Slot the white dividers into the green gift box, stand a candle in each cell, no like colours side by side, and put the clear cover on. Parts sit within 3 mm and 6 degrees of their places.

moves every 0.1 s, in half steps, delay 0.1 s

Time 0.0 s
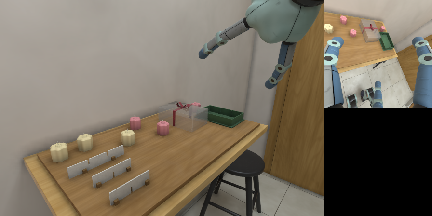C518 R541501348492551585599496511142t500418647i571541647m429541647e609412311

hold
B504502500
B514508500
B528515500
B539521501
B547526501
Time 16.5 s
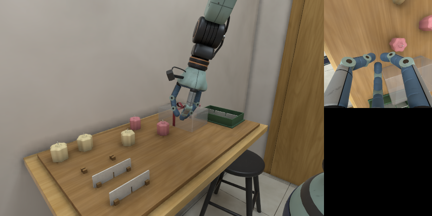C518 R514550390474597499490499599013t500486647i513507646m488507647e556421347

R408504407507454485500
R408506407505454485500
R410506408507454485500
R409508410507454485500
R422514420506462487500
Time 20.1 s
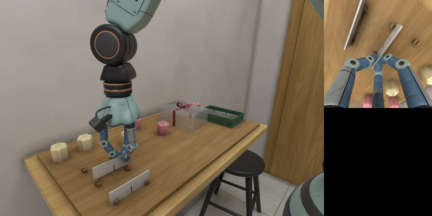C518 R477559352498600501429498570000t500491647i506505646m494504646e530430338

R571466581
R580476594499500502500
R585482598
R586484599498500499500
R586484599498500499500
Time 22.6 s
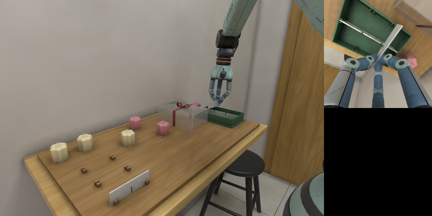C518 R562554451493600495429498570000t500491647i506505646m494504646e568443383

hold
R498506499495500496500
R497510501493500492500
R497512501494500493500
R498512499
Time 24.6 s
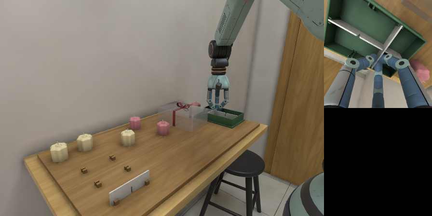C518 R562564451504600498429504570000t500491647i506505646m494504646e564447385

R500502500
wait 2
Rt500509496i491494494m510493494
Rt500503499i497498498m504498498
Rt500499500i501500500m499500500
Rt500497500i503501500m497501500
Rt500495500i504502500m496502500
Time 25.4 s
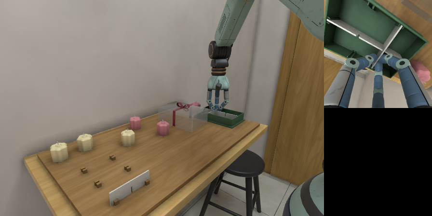C518 R562564451504600498429504570003t500489647i507505646m493505647e564448385

Rt500496499i505502500m494502500
Ri506502500m493502500
Ri507502501
R500500500i507502502m493502501
R500494500t500501500m493502502
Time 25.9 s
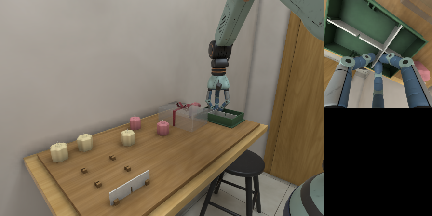C518 R562564451504600498429504570010t500485646i510507645m490507645e564448385

R500486500i507502503m493502503
R500478500i506501502
R500470500i501500501m499500501
R500468500i497499499m503499499
R497466497
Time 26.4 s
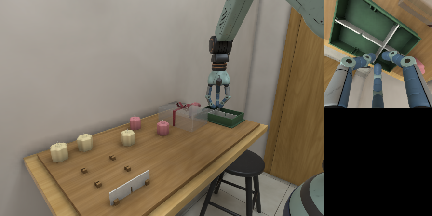C518 R562558451504600498429504570018t500486646i516508647m484508647e565445383

R484456477
R468450454
R451464425
R435488402501500503500i499500500
R429500392
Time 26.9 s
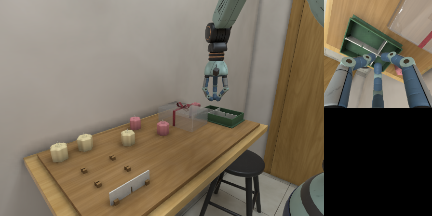C518 R554548438504600499429503570014t500486646i513508646m487508646e562435373

R428502390
R428504390
R426504389499500502500
R426504389
R426504389
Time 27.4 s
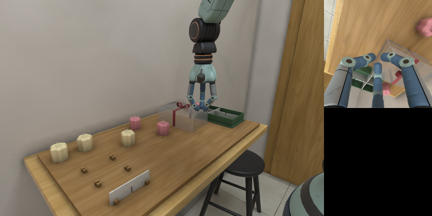C518 R534549407502600500429502570013t500486646i513508646m487508646e556425355

R427504391499500502500
R427504391
R426504389498500504500
R426504389498498504500
R428504390m501500500
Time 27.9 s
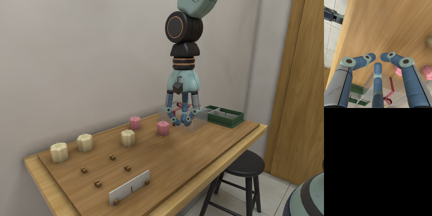C518 R514551377501600501429500570013t500486646i513508646m487508646e553420342

R428506390499500502500
R424506388
R425506391498500504500
R434512404
R446518420499500502500
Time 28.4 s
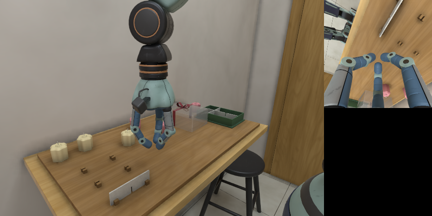C518 R494552347499600501429499570013t500486646i513508646m487508646e546421334

R465524451499500502500
R484526477
R494518493
hold
hold
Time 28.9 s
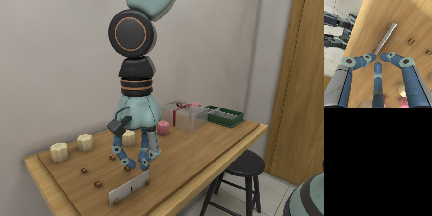C518 R488557338499600501429498570013t500486646i513508646m487508646e537424332

hold
R500516500t500497500i502501500m498501500
R500532500
R500536500
R503532499
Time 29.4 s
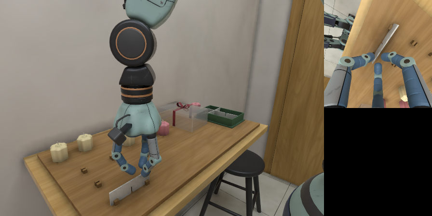C518 R488562338499600501429498570017t500483646i514508646m486508646e535426333

R503520499
hold
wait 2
Rt500505500i496498500m504498500
hold
Rt500505500i496497500m504498500
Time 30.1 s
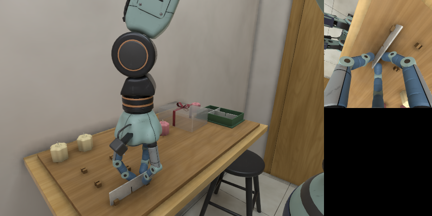C518 R488565338498600501429498570016t500484647i514508646m486508646e531428333

Rt500505500i496497500m504497500
Rt500505500i496497500m504497500
Rt500501500i495497500m504497500
Rt500499500i495497500m500500499
Rt500504498i497498498m503498498
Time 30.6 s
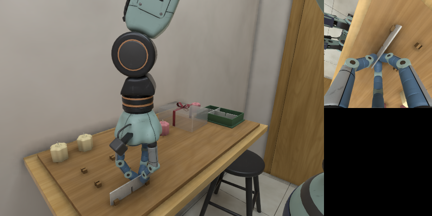C518 R488565338498600501429498570005t500490647i509505648m491505647e531428333

Rt500509496i494496495m507495496
Rt500512494i488493491m512492493
R500494500t500512494i487491491m513492492
R499480502
R507462510499502502500
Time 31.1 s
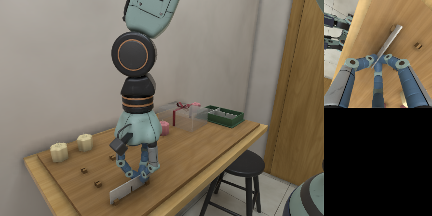C518 R488565338498600501429498570000t500491647i506505646m494505646e532428333

R518444524
R536446545
R559466573
R574486593497500501500
R579496600
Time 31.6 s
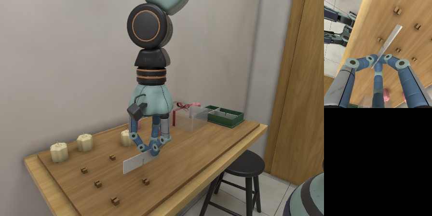C518 R496553348497600500429498571000t500491647i506505646m494505646e546421334

R582498604499500502500
R582498604
R583500602500500500500
R584502605
R584502605500500500500
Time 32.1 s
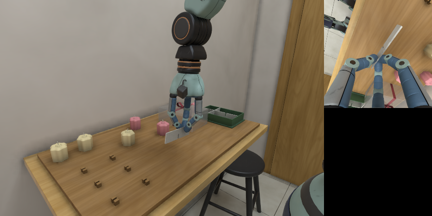C518 R518552375495600498429498571000t500491647i506505646m494505646e555419341

R584500605500500500500
R586500606498500499500
R584500605500500500500i489492493m512492492
R583502607500500500500
R586502606500498500500
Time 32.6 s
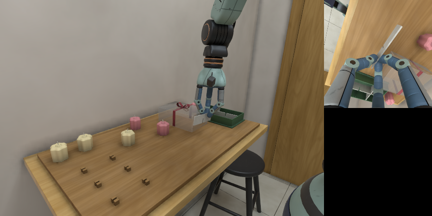C518 R541552403494600496429498571000t500491647i506505646m494505646e560423354

R586502606499498502500
R582502604
R578504598500500500500
R569506585
R552508564
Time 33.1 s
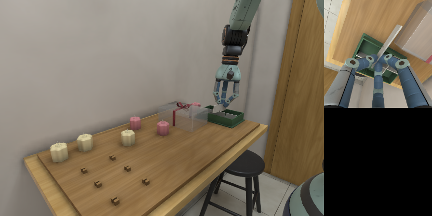C518 R563552431492600494428498570000t500491647i506505646m494505646e568432371

R533510539
R515508520500500500500
R507504510
R503502503
hold
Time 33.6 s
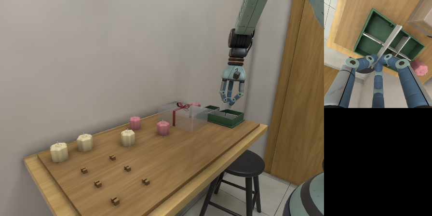C518 R571554442492600494428499570000t500491647i506505646m494505646e572438378

hold
hold
R496506498496500494500
R496510498494500489500
R498512499495500491500
R498512499t501512494i490491493m513492491
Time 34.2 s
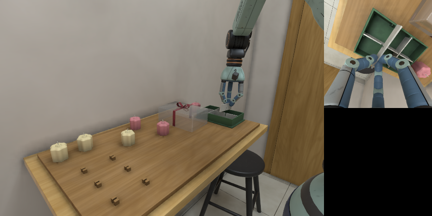C518 R571555441497600492429503570000t500491647i506505646m494505646e571439379

R500510500
R502506501i488492491m512492492
R504504502
R505502504501500498500
R502502501504500495500
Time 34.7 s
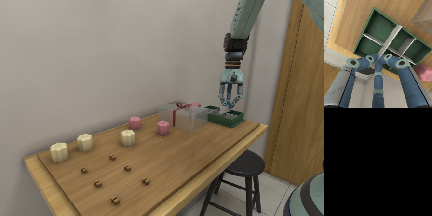C518 R572557442498600491429505570000t500491647i506505646m494505646e570441381

R497504497508500493500
R495506496510500492500
R496508498508500493500
R496514498504500495500
R498518499
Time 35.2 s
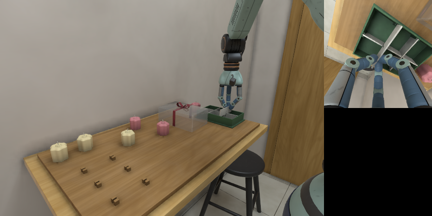C518 R571558441504600497429505570000t500491647i506505646m494505646e568439379

R501518498
R501518498
R500516500
R500512500
hold
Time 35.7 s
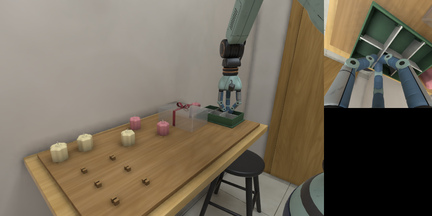C518 R571563441505600498429505570000t500491647i506505646m494505646e568441381

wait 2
Rt500506497i494496496m506496496
Rt500499500i499500500m501500500
Rt500498500i502501500m498501500
Rt500496500i503502500m496502500
Ri503501500
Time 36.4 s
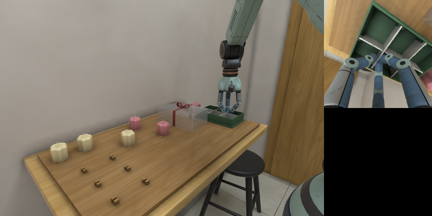C518 R571564441505600498429505570004t500489647i508506646m493506646e568442381

hold
Rt500499500i502501500
Ri502501500
R500496500i503501500
R500490500
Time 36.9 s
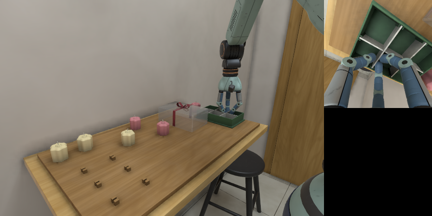C518 R571564441505600498429505570009t500486647i509507646m490507646e568442381

R500480500t500499500
R499466502m498500501
R499468502i501499501
hold
R500498500m499500500
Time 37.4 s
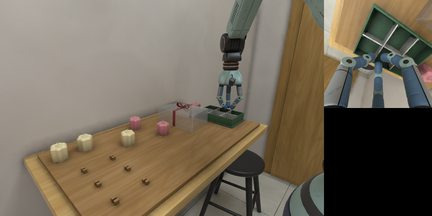C518 R571557441505600498429505570012t500486647i512508646m489507647e568439378

Rm499500500
hold
R500492500t500489500i510506500m489506500
R497478503t500479500i518511500m481510500
R482470516502504501500
R455468536501512503500
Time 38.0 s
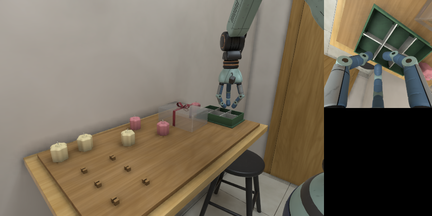C518 R571555442505600498429505570032t500475647i520512647m479512647e568438377

R429478558503520503500
R408498574505524504500
R403512576504524506500
R411516569502522505500
R432516552503516503500
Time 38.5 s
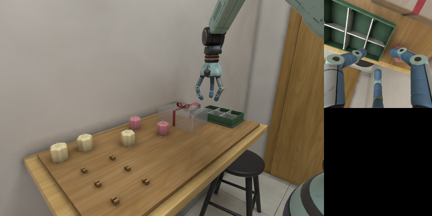C518 R551551457501600500443501582055t500465647i530518647m469517647e562446384

R456516533504510502500
R478510519
R492504507
hold
hold
